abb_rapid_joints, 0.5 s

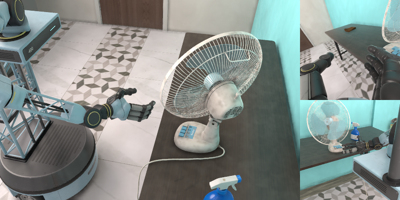R joints 74 82 48 114 50 29 -56, 669 -60 115, 55 79 -26, 77 -60 -19, 98, tips 0 -62 176, 30 60 178, 0 60 178, -30 60 178. Torso joints 535. Camera 942 -992 976, -18 73 -66, 97 23 -1
MoveAbsJ [73.6,81.9,48.0,113.6,50.2,29.0,-56.4], vmax, fine, tool0;
g_MoveTo 98.4;
Set_thumb [0.0,-61.6,176.0];
Set_index [30.3,59.9,178.4];
Set_middle [0.0,60.1,178.3];
Set_ring [-30.3,60.1,178.4];
Set_torso [534.5];

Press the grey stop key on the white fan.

g_MoveTo 138.6;
Set_thumb [0.0,-82.7,176.3];
Set_index [30.3,80.9,178.6];
Set_middle [0.0,82.0,178.5];
Set_ring [-30.3,81.1,178.6];
